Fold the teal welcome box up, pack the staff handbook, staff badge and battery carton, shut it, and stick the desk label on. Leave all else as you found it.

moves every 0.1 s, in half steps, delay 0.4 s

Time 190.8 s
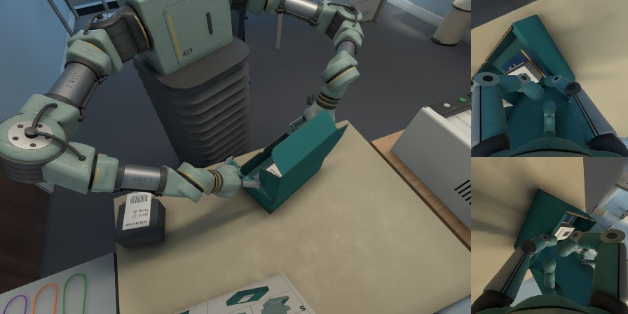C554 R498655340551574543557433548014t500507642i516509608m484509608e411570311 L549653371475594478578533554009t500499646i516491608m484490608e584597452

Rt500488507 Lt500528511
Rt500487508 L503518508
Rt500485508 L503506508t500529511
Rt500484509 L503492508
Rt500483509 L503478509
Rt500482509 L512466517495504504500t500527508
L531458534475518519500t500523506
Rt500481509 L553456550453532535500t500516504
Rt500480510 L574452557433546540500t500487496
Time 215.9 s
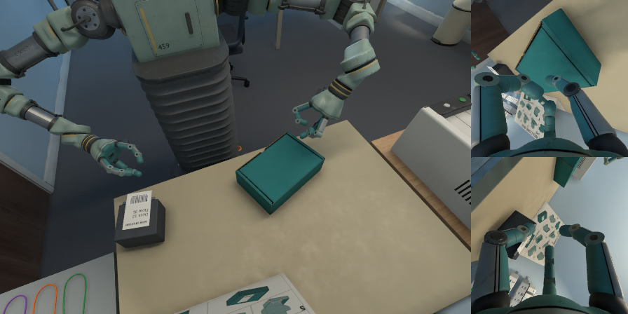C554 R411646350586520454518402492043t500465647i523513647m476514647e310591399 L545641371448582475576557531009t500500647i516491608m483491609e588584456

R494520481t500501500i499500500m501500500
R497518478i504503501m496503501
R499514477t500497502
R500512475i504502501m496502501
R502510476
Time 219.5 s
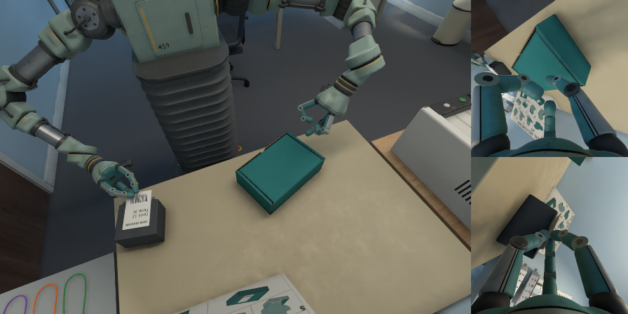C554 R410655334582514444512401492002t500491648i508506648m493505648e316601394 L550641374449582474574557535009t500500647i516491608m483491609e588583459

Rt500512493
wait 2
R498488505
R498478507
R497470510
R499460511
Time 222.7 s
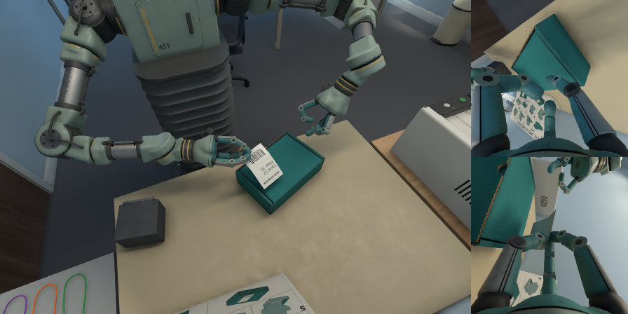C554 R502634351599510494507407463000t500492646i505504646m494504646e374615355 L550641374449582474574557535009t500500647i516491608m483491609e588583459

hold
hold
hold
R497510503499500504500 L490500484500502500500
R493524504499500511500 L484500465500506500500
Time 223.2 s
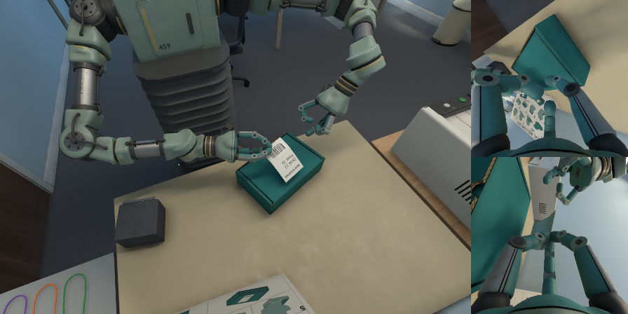C554 R515634354599510496507408462000t500492646i505504646m494504646e387617354 L550641374449582474574557535009t500500647i516491608m483491609e588583459

R491538505499500517500 L476502447501508502500
R489542506500498519500 L476502441503510501500
R492536507510498522500 L473502439503510501500
R491530510519498525500e528424465 L474502443502510499500
R491524510529500528500e533408461 L482500460
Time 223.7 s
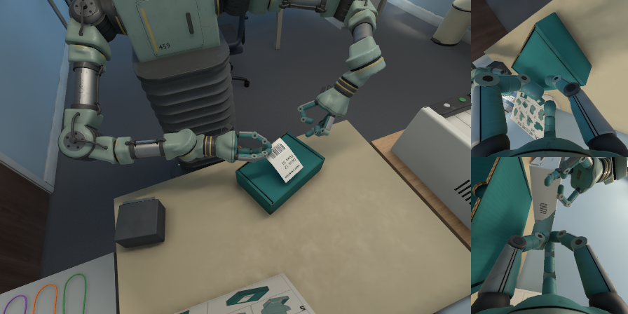C554 R515636355599511496509408462000t500492646i505504646m494504646e387616353 L549641372449582474574557534009t500500647i516491608m483491609e588584457

R491522510531500528500e539408466
R492516507524500521500 L496498493
hold
hold
hold
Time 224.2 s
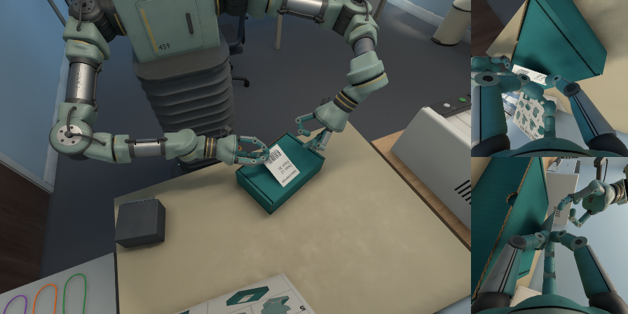C554 R513644356597526499523414455000t500492646i505504646m494504646e390604348 L545642360446582479576558530009t500500647i516491608m483491609e585588443

hold
hold
hold
R503496503500504500500 L480500486
R506496504500508500500 L464504468500502500500
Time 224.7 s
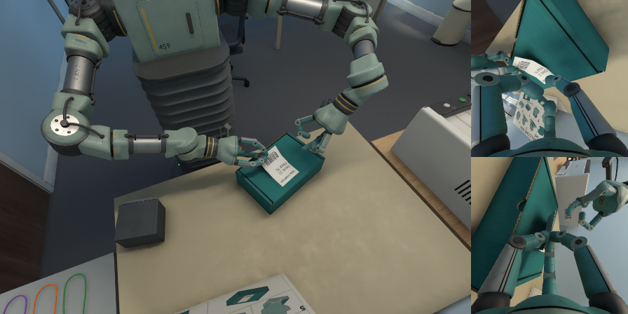C554 R512646357594535502530421446000t500492646i505504646m494504646e394596345 L545642359447582479576557530009t500500647i516491608m483491609e585589442

L448508452500504500500e480510435
R501498504 L443510445e475514428
L443510445500504500500
L444514447500504500500
L451524455
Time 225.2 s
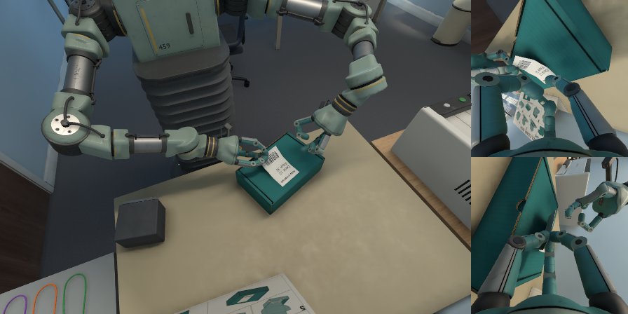C554 R513646357594535501530421446000t500492646i505504646m494504646e395595345 L544642359447582479576557530009t500500647i516491608m483491609e584589440

L459536467
L475540481
L485536493
L493530498
L496524501
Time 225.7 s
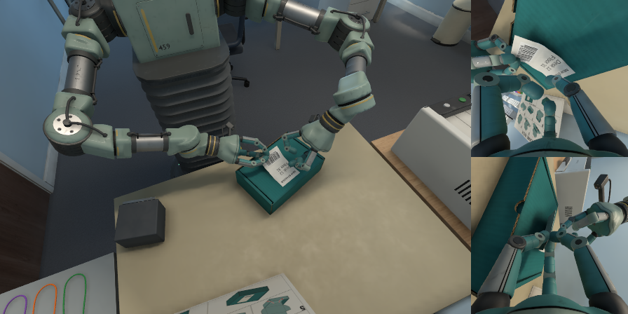C554 R513646357594535499529421445000t500492646i505504646m494504646e396595345 L533645347446582481577558527009t500500647i516491608m483491609e579592427

L498516501
hold
hold
Lt500504502
Lt500505502
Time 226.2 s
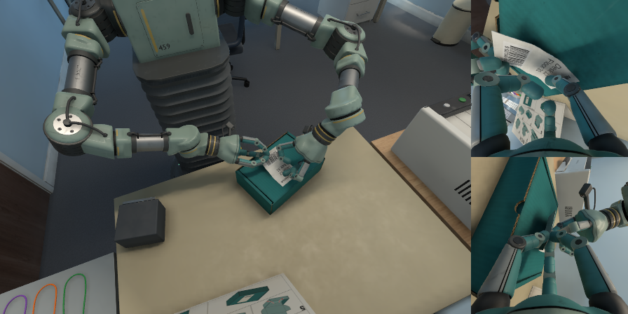C554 R513646357594535499529421445000t500492646i505504646m494504646e396595345 L529653344446582481577558527010t500499647i516491608m483491609e577597424

Lt500506503
Lt500507503
Lt500507504
R496496501 Lt500508504
hold
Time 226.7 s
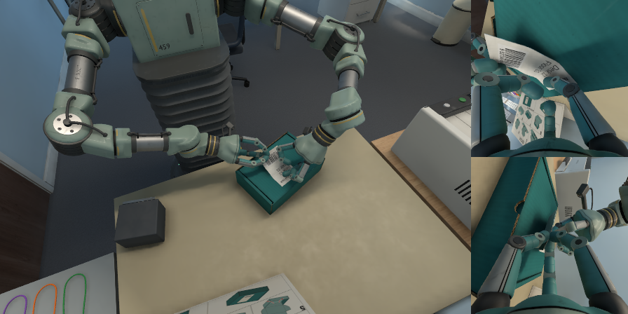C554 R513646357594535499529421445000t500492646i505504646m494504646e396595345 L530654344446582481577558527011t500496645i516491608m483491609e577597424

Lt500508504
Lt500509505
hold
Lt500510505
hold
R498496501t500506497i492495495m508496495e502496499 Lt500510505
R497494499t500501500i499500500m501500500e504492499
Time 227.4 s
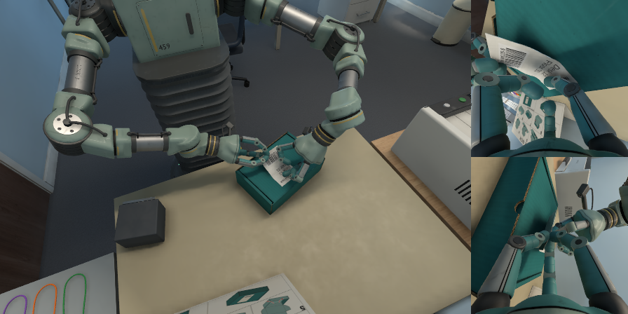C554 R513646357594535499529421445000t500492646i505504646m494504646e396595345 L529653344445581481577558527010t500498645i516491608m483491609e577597424

R499492498t500498500i501501500m499501500e508488497 Lt500511505
R501490496t500497500i502501500m498501500e508486497
R501490496t500496499i503502499m497502499e508488497 Lt500511505
R501490496t500494500i506503500m495503500e508488497
R497490499t500494500i506503501m495503501 Lt500511506
R493488504t500494500i505502501m496502501
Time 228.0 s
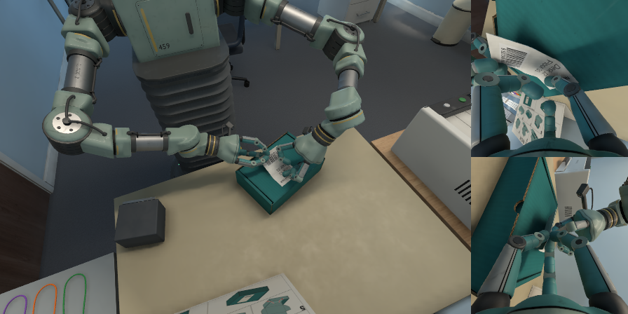C554 R513646357594535499529421445001t500491647i506505647m493504646e396594345 L529653344445581481577558527010t500499646i516491608m483491609e576597424

R489486512 Lt500512506
R485486518
R471484520i501500500m499501500
R447480518t500503499
R429474503501494497500 Lt500513505
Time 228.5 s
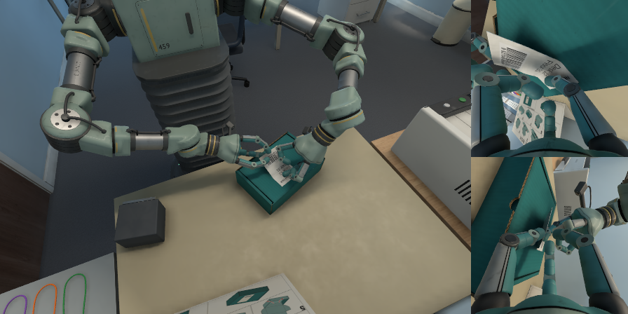C554 R514645356594535498529421445015t500483647i512508646m488507646e397591344 L529653344445581480577558527010t500499646i516491608m483491609e576597424

R420468483501488496500t500504499
R424464465502478493500t500504499
R433466453501468489500t500503499
R441470452501464489500 Lt500511505
R456482464501472491500
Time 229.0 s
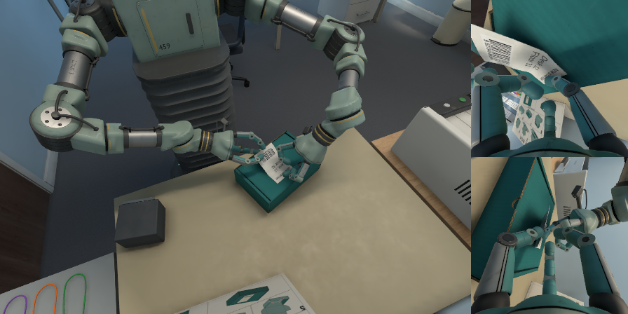C554 R508642358594535498529421445020t500480647i514508647m486509646e392588343 L529653344445581480577558527010t500499646i516491608m483491609e577597424

R472490480
hold
Rt500500501
Lt500510505
Rt500499501
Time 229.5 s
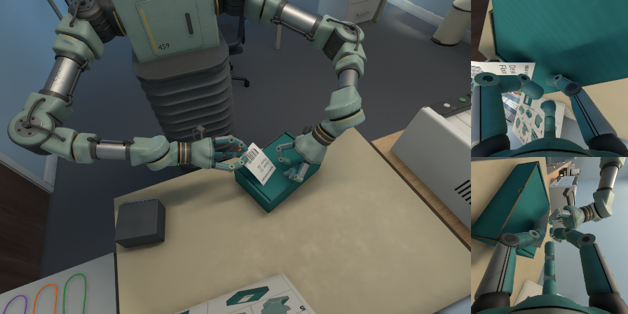C554 R495636351594530516534420450017t500484646i514508647m486509646e373598348 L529653344445581480577558527010t500501647i516491608m483491609e577597424

hold
hold
L499504504
L503482508t500510505
R501496502497502499500 L508458512
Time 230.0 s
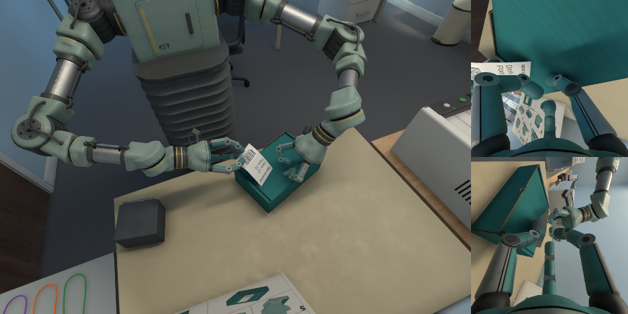C554 R494635350594528519534420451017t500483647i514508647m486509646e371601349 L529653344445581480577558527009t500501647i516491608m483491609e577597424

R514490510495510498500 L520444527501504497500
R530482519491520492500 L531442542500506500500t500502501
R548484530490526491500t500499499 L539454559500510500500t500493497
R558492535490530489500 L544468567500512500500t500491496
R565500537488532489500 L545480571500514500500t500493496
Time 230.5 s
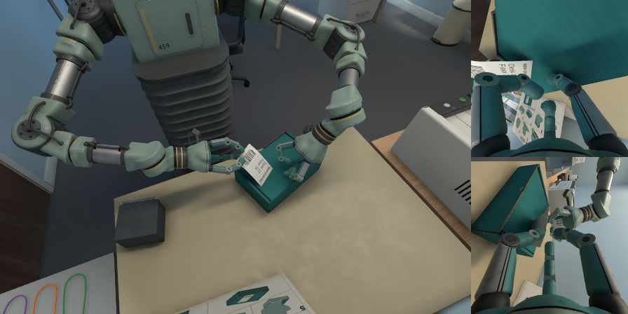C554 R494636350594528519534420451018t500483647i514508647m486509646e371601349 L529652344445582481577558527011t500503649i516491608m483491609e577596425

R565506535488532489500 L543488570500516500500
R549512526490524491500 L530494551
R529518516494516494500 L517496530
R512520504t500501501
R505520502 L498496505
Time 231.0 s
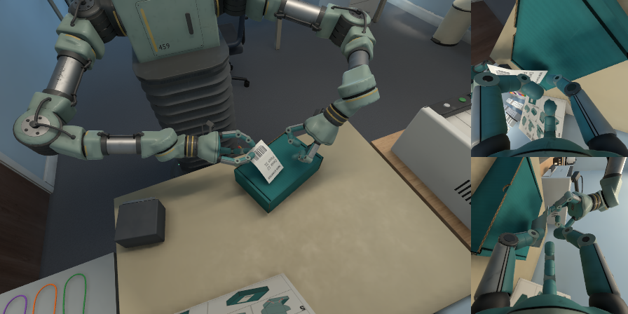C554 R503634354597524502522415452018t500482646i514508647m486509646e380595346 L537643355445582484579557523010t500501648i516491608m483491609e582590434

R502520499509504508500
R501522502520502516500
R499522503529502524500
R498522505532500527500
R497520503532500527500
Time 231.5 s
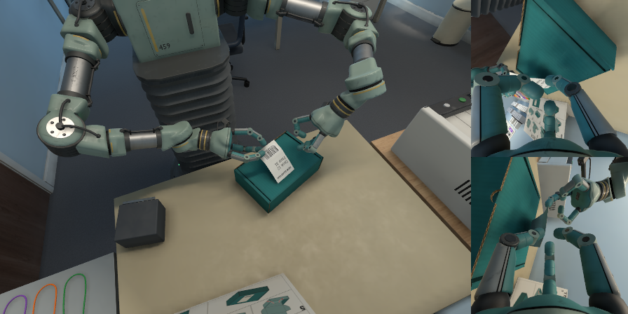C554 R510637357598519490513412454018t500483647i514508647m486509646e390598346 L541643361444582487580558518009t500500646i516491608m483491609e584589439

R498518501532500527500e542424488
R500516500532500527500e550424491
R499514498532500525500e549424494
R500510500524500519500e537448498
Rt500499499e521470499
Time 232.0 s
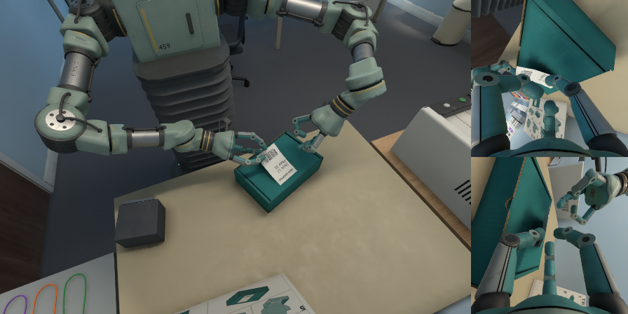C554 R510643357594534494523424440018t500483647i514508647m486509646e395590344 L542643361444582487580558519009t500500646i516491608m483491609e584589439

R496500501
hold
hold
Rt500501500
hold
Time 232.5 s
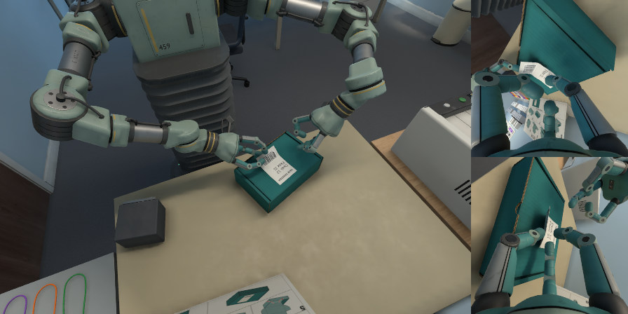C554 R511646357588548501534441427018t500483647i514508647m486509646e403577342 L542643361444582487580558519009t500500646i516491608m483491609e584589439

R498498501500500500500t500502500 L494498496500502500500
R498500501503500503500 L477506476500506500500
R497502499508500506500 L457514449501512502500
R497504499511500509500 L439520428499516503500
R499504496514500510500 L435524421499518503500
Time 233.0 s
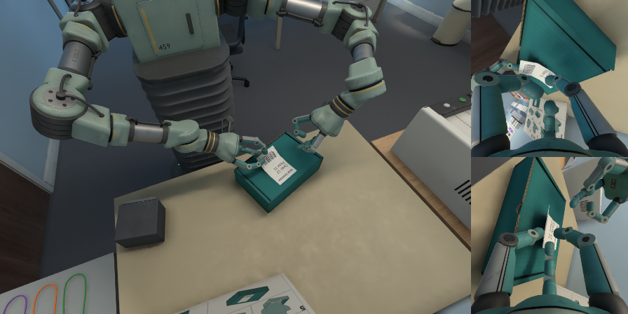C554 R510646357587549502534441427019t500482646i514508647m486509646e403577342 L541643361444582487580558519009t500500646i516491608m483491609e584589439

R499504496512500511500 L443530433
R497504499512500511500e524476502 L456534452
R496502501509500508500 L473534476e474520462
L486530490e484514478
L495526498
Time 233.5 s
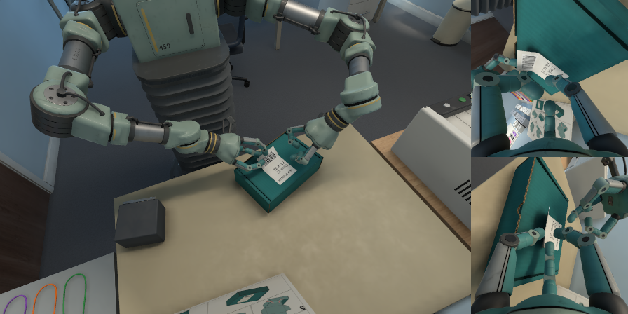C554 R511647357586552504536446424018t500483647i514508647m486509646e404575342 L534646352442581491580559513009t500500646i516491608m483491609e579593427

L496524501500500500500
L497518503
R498498501 L497508503
L494490506t500504502
L489472510t500505503
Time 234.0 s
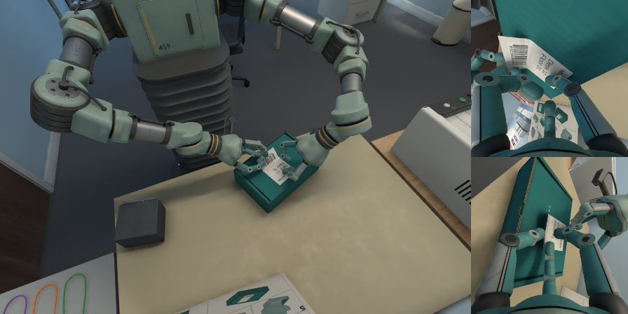C554 R511648356583555507539453421017t500483646i514508647m486509646e407572343 L529652346442581493580559510009t500500646i516491608m483491609e574597420

Rt500499500 L480466522t500505503
L471470533500502500500
L464486544499512504500t500499500
L463500546498522507500
L472512535498522507500
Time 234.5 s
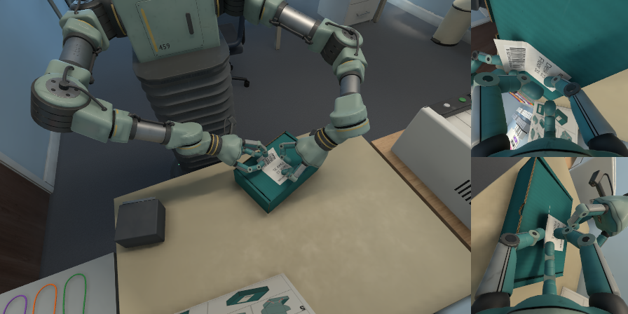C554 R511648356583555508539453421017t500483646i514508647m486509646e407572343 L529653346442581493580559510010t500499646i516491608m483491609e574597420

L481520519499514504500
Rt500500501 L490524508
L493526504
L497518503
hold
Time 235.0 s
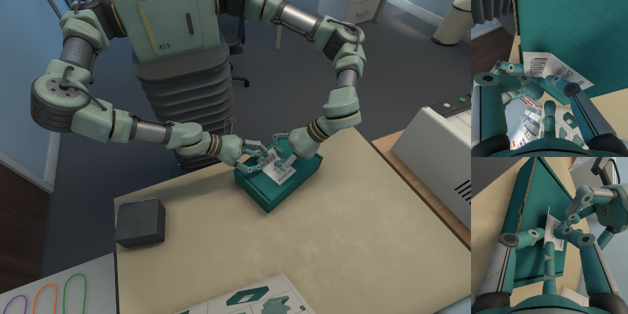C554 R511648356583555507539453421018t500482646i514508647m486509646e407572343 L523651353439579497579561503009t500500647i516491608m483491609e576597423

hold
hold
Lt500505502
Lt500506502
Rt500500499 L495506504501500497500t500507503
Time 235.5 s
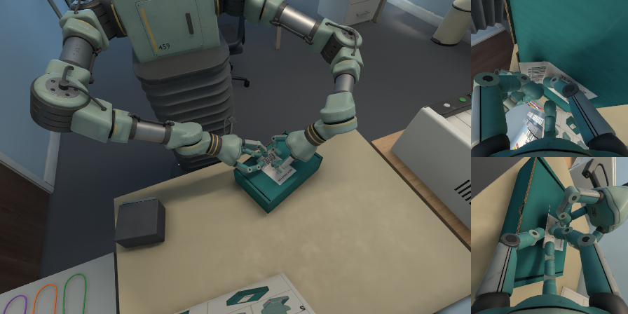C554 R510648356583555507539453421018t500483647i514508647m486509646e407572343 L522654354438579498579562501012t500496645i516491608m483491609e575599423

L495506504501500491500t500509504
L495506504502500487500t500510505
L493506504501500483500t500511505
Rt500496500i503502500m497501500 L495506504501500485500t500511505
Rt500497500 L495506504501500489500t500512505
Lt500512506
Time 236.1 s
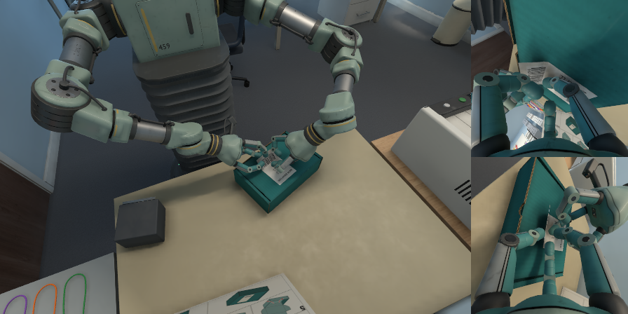C554 R511648356583555507539453421018t500483646i514508647m486509646e407572343 L522654354439580498580561501012t500495644i516491608m483491609e575599423

hold
Rt500497500i503502500m497502500
Lt500512506
Ri502501500 Lt500513507
hold
